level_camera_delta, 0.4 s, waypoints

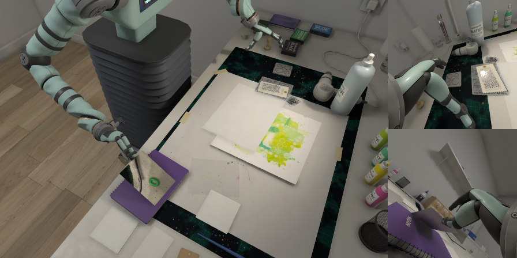R -194 684 451, 60 53 -60, 38 -85 -37, 13, tips 13 21 105, 13 57 106, 5 37 62. L 279 662 948, 5 93 -37, -100 3 -7, 81, tips 13 31 89, 18 -110 90, 4 -111 91. Camera 776, -1 78 63, 100 1 0

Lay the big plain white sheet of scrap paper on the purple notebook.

R479478534500500500499t500500500i500500500m500500500 L500500500499501500500t499500500i500499500m500501501
